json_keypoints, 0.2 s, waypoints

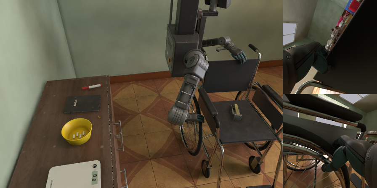R 148 -196 501, 70 24 -68, 70 -42 57, 56, tips 15 10 124, 20 85 125, 4 77 125, -13 86 121. L 492 62 846, 52 -36 -78, -7 89 -45, 9, tips 11 -29 123, 17 -51 123, 5 -55 123, -12 -62 120. Base. Camera -332 -1269 1609, 3 79 -62, 100 -4 -1
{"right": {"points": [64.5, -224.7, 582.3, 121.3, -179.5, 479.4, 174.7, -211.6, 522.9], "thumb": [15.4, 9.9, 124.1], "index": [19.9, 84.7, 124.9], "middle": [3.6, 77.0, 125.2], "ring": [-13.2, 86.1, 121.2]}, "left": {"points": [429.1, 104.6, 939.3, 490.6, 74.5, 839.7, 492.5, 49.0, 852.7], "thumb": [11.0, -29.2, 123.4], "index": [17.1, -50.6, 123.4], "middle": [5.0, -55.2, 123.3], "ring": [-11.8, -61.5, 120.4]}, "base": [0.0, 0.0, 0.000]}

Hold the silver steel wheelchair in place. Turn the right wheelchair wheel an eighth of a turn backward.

{"right": {"points": [59.0, -206.9, 597.7, 121.8, -171.2, 497.1, 164.4, -194.8, 533.9], "thumb": [18.8, 46.9, 116.1], "index": [20.5, 68.9, 124.7], "middle": [4.7, 63.1, 122.0], "ring": [-12.4, 79.5, 121.2]}, "left": {"points": [427.4, 96.9, 938.5, 489.0, 60.3, 841.6, 490.0, 42.7, 851.0], "thumb": [20.1, -64.1, 108.9], "index": [19.5, -34.9, 115.6], "middle": [5.0, -49.1, 119.7], "ring": [-12.1, -60.2, 120.0]}, "base": [-0.1, 0.0, 0.000]}
